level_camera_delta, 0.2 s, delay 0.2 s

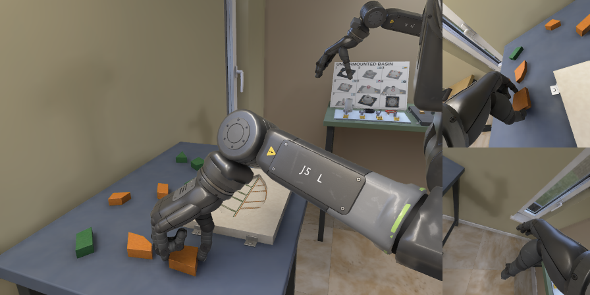R 400 132 1131, 0 100 0, -76 0 65, 96, tips 15 -12 123, 21 106 124, 4 106 125, -13 107 122, -28 104 102. L -75 319 409, -3 100 0, 100 3 -1, 29, tips 15 -14 124, 15 -72 125, 6 -43 75, -10 -40 66, -22 -39 60. Camera 1201, -1 33 94, 100 3 0

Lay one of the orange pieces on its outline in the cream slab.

R500500500500500500500 L500490501500500500483t501488499i501510498m500500495r500500496l501500497
